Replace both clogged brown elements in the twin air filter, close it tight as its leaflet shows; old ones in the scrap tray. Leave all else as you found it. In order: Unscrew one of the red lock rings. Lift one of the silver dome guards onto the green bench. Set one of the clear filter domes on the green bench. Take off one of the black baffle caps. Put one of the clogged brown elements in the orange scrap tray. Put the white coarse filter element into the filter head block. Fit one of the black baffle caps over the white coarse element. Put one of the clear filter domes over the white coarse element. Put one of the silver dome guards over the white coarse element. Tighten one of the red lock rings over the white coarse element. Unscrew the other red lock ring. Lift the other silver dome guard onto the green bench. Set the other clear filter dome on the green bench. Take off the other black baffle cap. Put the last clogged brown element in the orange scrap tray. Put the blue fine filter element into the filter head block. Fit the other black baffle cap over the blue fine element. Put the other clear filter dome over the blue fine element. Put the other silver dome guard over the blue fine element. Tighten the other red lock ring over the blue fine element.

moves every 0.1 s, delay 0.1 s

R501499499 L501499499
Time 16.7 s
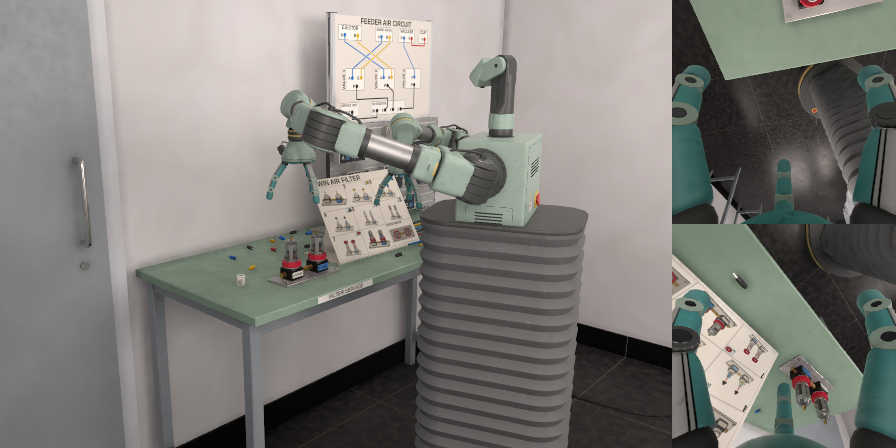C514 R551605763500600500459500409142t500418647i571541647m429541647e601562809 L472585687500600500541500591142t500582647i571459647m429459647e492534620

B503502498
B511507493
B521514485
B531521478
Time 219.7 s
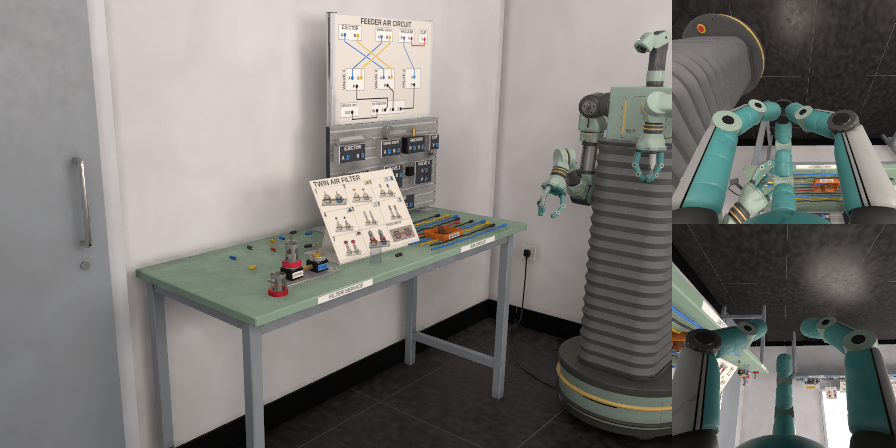C514 R700635854462583459533471410039t500472647i524514647m476514646e761629917 L759590783500600500475500403007t500511645i510494646m490493646e821528749

R504502507503500499500
R503501505
hold
hold
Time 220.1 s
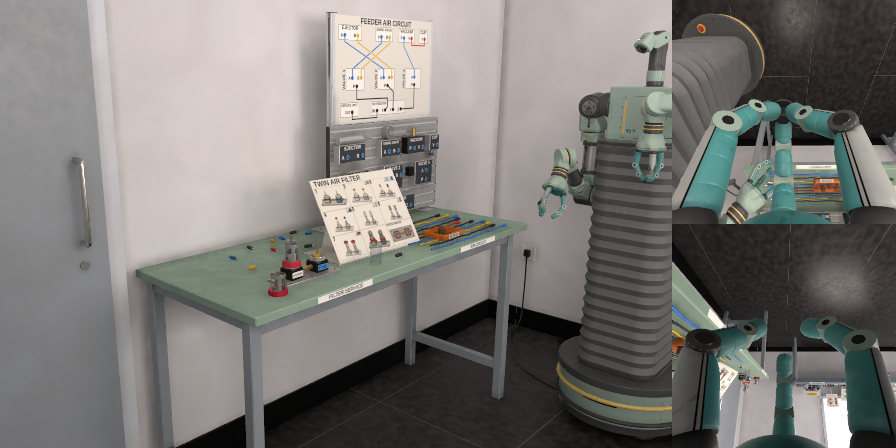C514 R701636855463585462533473409039t500472647i524514647m476514646e763629917 L759590783500600500475500403007t500511645i510494646m490493646e821528749

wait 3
R500499501
R499500502
hold
Lt499481489i464515470m535516470
hold
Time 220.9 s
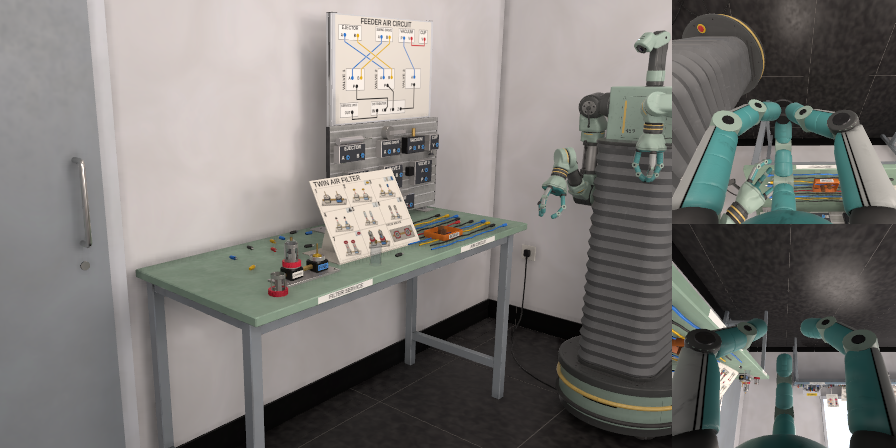C514 R701636856463585462533473409039t500472647i524514647m476514646e763629917 L759590783500600500475500403007t500511645i510494646m490493646e821528749

hold
B499499500
B494496500
B484489501
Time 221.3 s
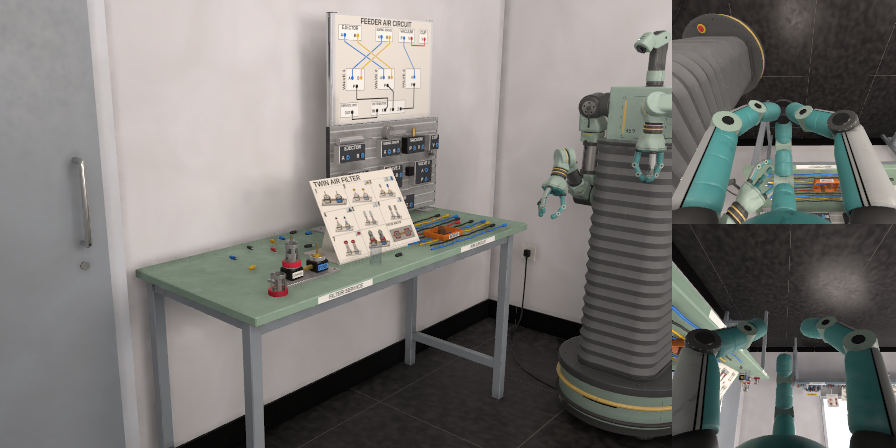C514 R701636856463585462533473409039t500472647i524514647m476514646e763629918 L759590783500600500475500403007t500511646i510493646m490494646e821528750

Lt499481488i465517468m536516469 B473482501
B463475502
B456469502
B450465502
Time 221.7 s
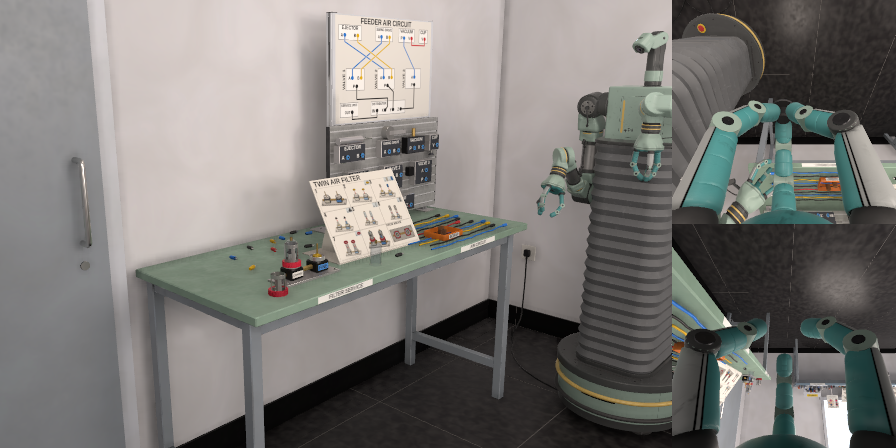C514 R703636866463585462533474409039t500472647i524514647m476514646e765629930 L762591793500600501475501403007t500511646i509493645m490494646e823527761

B446463502
B445462502
B447463502
Lt499480488i465517469m535515470 B451466502
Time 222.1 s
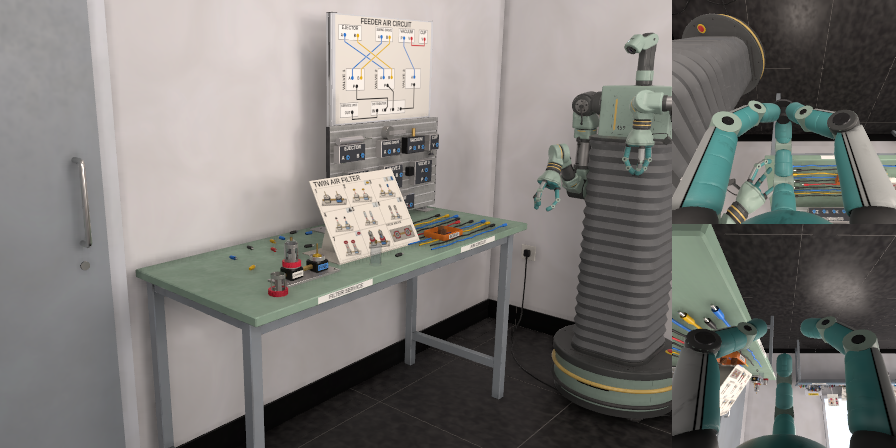C514 R708636893463585461534473410039t500472647i524514647m476514646e769629955 L767590821500600500476500403007t500511646i509493645m490494646e828528787

B457470502
B465476502
B475483501
Lt499480488i466518470 B486490501
